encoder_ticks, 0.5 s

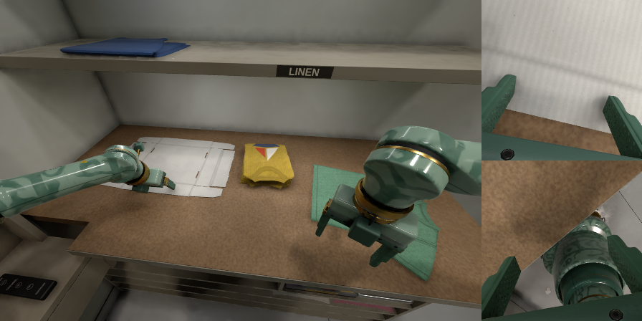R joints 109 50 -96 133 -119 105 -101, 379 -180 141, 0 0 -100, -50 -87 0, 90. L joints 75 59 -79 98 74 -70 66, 594 335 18, 47 0 -88, 0 -100 0, 90. Torso joints 257. Base. Head 6 40. Camera 185 8 501, 76 7 -65, 10 -100 0
3291,2615,958,3556,695,3242,903,90,2898,2716,1151,3166,2886,1250,2800,90,257,0,0,2048,2112,2505

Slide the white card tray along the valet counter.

3293,2614,959,3556,696,3244,903,90,2879,2806,1115,3327,2832,1240,2902,91,256,0,0,2048,2112,2505
